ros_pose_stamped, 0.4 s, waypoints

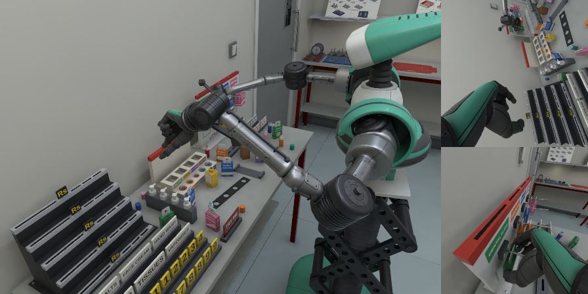R 703 -277 1000, 51 -7 -86, -17 -99 -2, 48, tips 15 13 124, 22 76 126, 4 76 126, -12 69 122, -27 71 109. L 536 452 1250, 64 27 -72, -38 92 1, 24, tips 15 -20 124, 15 -74 126, 6 -43 74, -10 -40 66, -22 -39 59. Base. Camera 149 1079 1675, 30 -81 -51, -94 -33 -3
right_pose: {position: {x: 0.7030, y: -0.2768, z: 1.0004}, orientation: {x: 0.960, y: -0.084, z: 0.267, w: 0.012}}
right_gripper: {position: 0.0477}
right_thumb: {thumb_x: 0.0152, thumb_y: 0.0134, thumb_z: 0.1243}
right_index: {index_x: 0.0215, index_y: 0.0760, index_z: 0.1255}
right_middle: {middle_x: 0.0040, middle_y: 0.0762, middle_z: 0.1255}
right_ring: {ring_x: -0.0123, ring_y: 0.0695, ring_z: 0.1218}
right_little: {little_x: -0.0273, little_y: 0.0714, little_z: 0.1091}
left_pose: {position: {x: 0.5361, y: 0.4524, z: 1.2496}, orientation: {x: -0.179, y: 0.910, z: 0.075, w: 0.367}}
left_gripper: {position: 0.0237}
left_thumb: {thumb_x: 0.0145, thumb_y: -0.0200, thumb_z: 0.1241}
left_index: {index_x: 0.0149, index_y: -0.0741, index_z: 0.1257}
left_middle: {middle_x: 0.0063, middle_y: -0.0434, middle_z: 0.0738}
left_ring: {ring_x: -0.0098, ring_y: -0.0402, ring_z: 0.0661}
left_little: {little_x: -0.0215, little_y: -0.0387, little_z: 0.0593}
base: {forward: 0.0000, left: 0.0000, turn_left: 0.000}

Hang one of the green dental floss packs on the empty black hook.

right_pose: {position: {x: 0.7028, y: -0.2771, z: 0.9988}, orientation: {x: 0.960, y: -0.089, z: 0.267, w: 0.017}}
right_gripper: {position: 0.0543}
right_thumb: {thumb_x: 0.0153, thumb_y: 0.0102, thumb_z: 0.1244}
right_index: {index_x: 0.0216, index_y: 0.0802, index_z: 0.1257}
right_middle: {middle_x: 0.0040, middle_y: 0.0802, middle_z: 0.1257}
right_ring: {ring_x: -0.0124, ring_y: 0.0735, ring_z: 0.1218}
right_little: {little_x: -0.0273, little_y: 0.0753, little_z: 0.1091}
left_pose: {position: {x: 0.5360, y: 0.4523, z: 1.2499}, orientation: {x: -0.179, y: 0.910, z: 0.075, w: 0.366}}
left_gripper: {position: 0.0240}
left_thumb: {thumb_x: 0.0147, thumb_y: -0.0199, thumb_z: 0.1242}
left_index: {index_x: 0.0153, index_y: -0.0738, index_z: 0.1250}
left_middle: {middle_x: 0.0063, middle_y: -0.0441, middle_z: 0.0735}
left_ring: {ring_x: -0.0099, ring_y: -0.0405, ring_z: 0.0655}
left_little: {little_x: -0.0213, little_y: -0.0386, little_z: 0.0593}
base: {forward: 0.0000, left: 0.0001, turn_left: 0.000}
